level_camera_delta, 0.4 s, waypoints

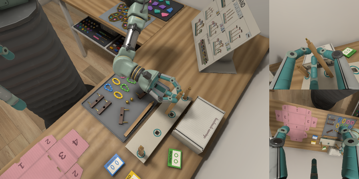R -290 254 167, 0 100 0, 87 0 50, 142, tips 0 -82 147, 71 41 147, -71 41 147. L 133 517 280, 83 11 -55, -54 -11 -83, 17, tips 0 17 147, 14 -9 145, -14 -8 145. Base. Camera 690, -3 86 52, 100 3 0

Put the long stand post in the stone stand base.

R500500500500500500500 L503505497503515482485t500494498i500503500m500504500 B500500500
